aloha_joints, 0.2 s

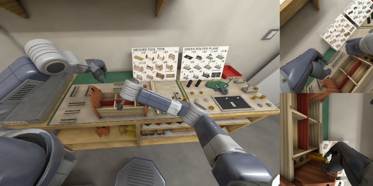R joints -7 64 -68 90 13 -96 12, 510 83 183, 46 -46 -76, 66 75 -5, 6, tips 16 31 124, 16 59 126, 7 45 63, -10 43 56, -22 42 51. L joints 76 91 -60 121 77 -78 38, 448 250 312, 17 -2 -98, -98 13 -17, 5, tips 15 -32 124, 16 -62 126, 6 -43 74, -10 -41 66, -21 -39 60. Torso joints 622. Base. Head 9 49. Camera 111 14 620, 65 10 -75, 15 -99 0
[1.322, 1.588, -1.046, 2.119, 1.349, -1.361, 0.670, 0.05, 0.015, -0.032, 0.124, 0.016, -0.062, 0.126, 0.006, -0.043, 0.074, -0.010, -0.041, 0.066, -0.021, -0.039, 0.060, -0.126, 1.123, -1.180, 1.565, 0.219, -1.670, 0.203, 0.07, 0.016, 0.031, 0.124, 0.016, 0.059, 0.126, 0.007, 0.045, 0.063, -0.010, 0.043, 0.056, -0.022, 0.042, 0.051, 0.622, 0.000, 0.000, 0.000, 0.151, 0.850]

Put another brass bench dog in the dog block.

[1.322, 1.587, -1.046, 2.120, 1.348, -1.361, 0.670, 0.06, 0.015, -0.032, 0.124, 0.015, -0.061, 0.125, 0.006, -0.044, 0.074, -0.010, -0.040, 0.065, -0.021, -0.039, 0.059, -0.123, 1.114, -1.201, 1.571, 0.187, -1.663, 0.213, 0.00, 0.016, 0.045, 0.120, 0.018, 0.045, 0.121, 0.006, 0.045, 0.063, -0.011, 0.042, 0.056, -0.021, 0.041, 0.051, 0.622, 0.000, 0.000, 0.000, 0.152, 0.850]
